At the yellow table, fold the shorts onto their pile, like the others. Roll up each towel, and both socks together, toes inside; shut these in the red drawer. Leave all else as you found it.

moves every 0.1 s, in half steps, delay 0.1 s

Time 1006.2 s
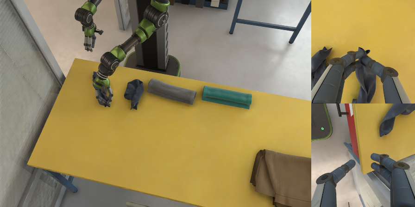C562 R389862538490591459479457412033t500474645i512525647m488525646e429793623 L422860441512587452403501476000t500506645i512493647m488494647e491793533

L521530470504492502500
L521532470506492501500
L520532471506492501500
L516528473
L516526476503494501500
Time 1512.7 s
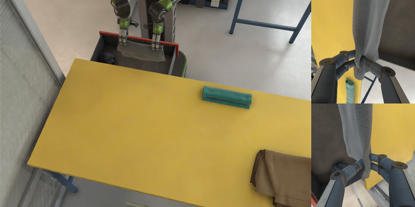C562 R441850539488585448480447417005t500498645i512520646m488520646e412782631 L489850528488585449520553582002t500499644i512480646m488480646e555781599

hold
hold
hold
hold
hold
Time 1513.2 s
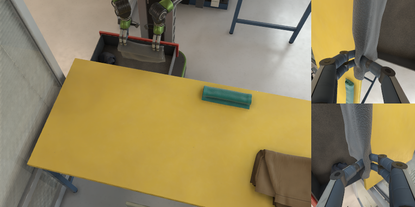C562 R442850538487585449481447417005t500498645i512520646m488520646e412782631 L490850527488585449520553583002t500499644i512480646m488480646e556782599

hold
hold
R502506499 L502506499
R502518499e500518500 L503518501e500518500
R502536499e500536500 L503536501e500536500
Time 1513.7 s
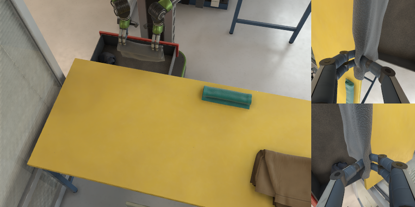C562 R441851539488585449481447417005t500498645i512520646m488520646e412782631 L489851527488585449520553583002t500499644i512480646m488480646e555782599

R501554502e500550500 L501554502e500550500
R499560503e500554500 L498560501e500554500
R498560501e500554500 L498560501e499554498
R500556500e500554500 L500556500e500554500
R500554500e500554500 L500554500e500554500
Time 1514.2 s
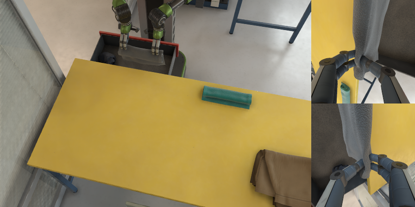C562 R441863538488585449481447417005t500498645i512520646m488520646e412793631 L489863527488585449520553583002t500499644i512480646m488480646e555793599

R501552502e500554500 L503552501e500554500
R501548502e500554500 L501548502e501554502
R501536502e499550503 L501536502e501550502
hold
hold
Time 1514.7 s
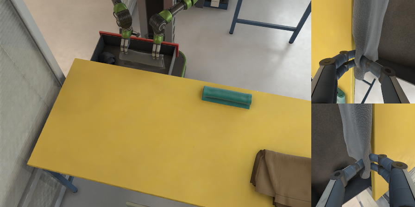C562 R442872539488585449481447417005t500498645i512520646m488520646e412802631 L490872527488585449520553583002t500499644i512480646m488480646e555802599

R500500500 L500500500
hold
hold
hold
hold
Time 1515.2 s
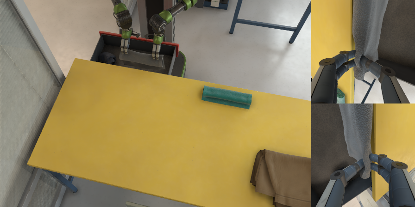C562 R442872538487585449481447417005t500498645i512520646m488520646e412804631 L490872527488585449520553583002t500499644i512480646m488480646e555804599

hold
R500502500 L500502500
R499504498 L499504498
R498506497 L498506497
R498506497 L498506497
R497508495498500501500 L498508497498500501500
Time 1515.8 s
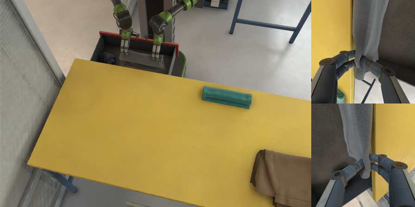C562 R441873538488585449481447417005t500498645i512520646m488520646e412804631 L489873527488585449520553583002t500499644i512480646m488480646e555804599

R497510495 L498510494
R496514493 L498514494
R496516493497500499500 L497516492498500501500
R496518493 L496518493
R496518493 L496518493497498499500
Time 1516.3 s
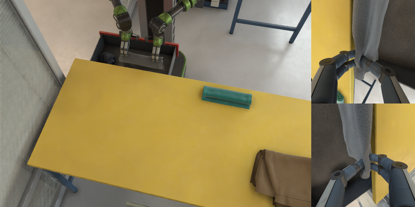C562 R440876536487584447481446418005t500498645i512520646m488520646e413805630 L489876525487584448520554582002t500499644i512480646m488480646e554804598

R496520493 L498520494497498499500
R497522492498500501500 L498522494
R497524495 L498524494497500502500
R498524497498500501500 L498524497
R499524498497500499500 L499524498
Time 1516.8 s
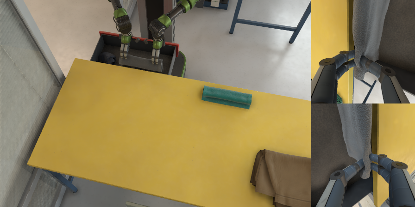C562 R440880535487584447481445419005t500498645i512520646m488520646e414805629 L488880524488583446519555581002t500499644i512480646m488480646e553805597

R500524500 L500524500498500501500
R501524502497498499500 L501524502
R499526503 L501526502497500499500
R499526503498500501500 L499526503
R500526504498500501500 L500526504497500499500
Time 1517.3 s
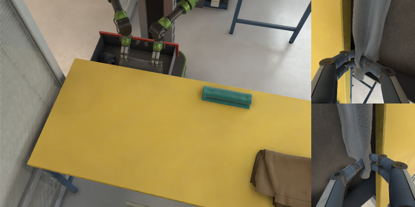C562 R440885535488583445481444419005t500498645i512520646m488520646e414805629 L488885524487583445519556580002t500499643i512480646m488480646e552805597

R500524504 L502524503498500501500
R502522506498500501500 L503522505
R502518506 L503520508
R502516511500500500500 L503518512
R502514515502500499500 L505514516
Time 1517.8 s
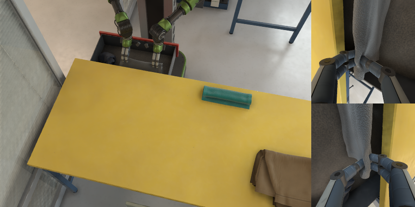C562 R440890536487582444482443420005t500498645i512520646m488520646e414805628 L488890525487582444519557580002t500499643i512480646m488480646e552805596

R506514520 L506512520502500499500
R505512523503500498500 L505512523504500500500
R507512526504500500500 L506512525504500500500
R504512526504500500500 L506510525504500500500
R506512525504500500500 L506510525504500500500
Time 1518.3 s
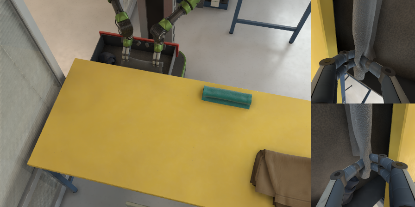C562 R441893540487583446481444419005t500498645i512520646m488520646e412805629 L489893529487583446519556581002t500499643i512480646m488480646e554805596

R506510525506500498500 L506510525506500498500
R505510523508500497500 L506510525508500497500
R505510523510500496500 L507510522510500496500
R505510523512500497500 L507510522511500498500
R507508522512500497500 L507510522512500497500
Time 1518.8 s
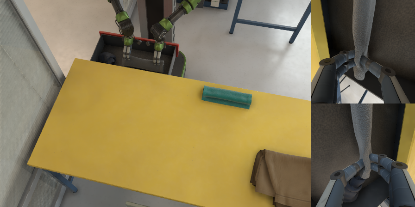C562 R442895545489586450481449416005t500498645i512520646m488520646e411805630 L490895534489586450520551584002t500499643i512480646m488480646e556804596

R506508520512500497500 L505510523512500497500
R506508520512500497500 L504508521512500497500
R504510521512500497500 L504508521512500497500
R506510520512500497500 L505508518512500497500
R506510520512500497500 L505510518512500497500
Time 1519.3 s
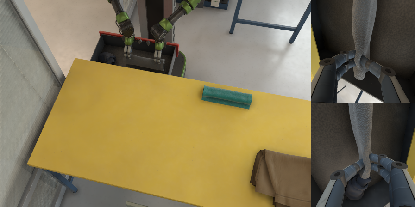C562 R443898550490590459480457412005t500498645i512520646m488520646e412805629 L491898539490590458521543588002t500499643i512480646m488480646e555805595

R505508518512500497500 L505510518512500497500
R504508517512500497500 L504508517511500498500
R502506515511500498500 L504506514511500498500
R504506514511500498500 L504506514511500498500
R503506512508500497500 L503506512511500498500
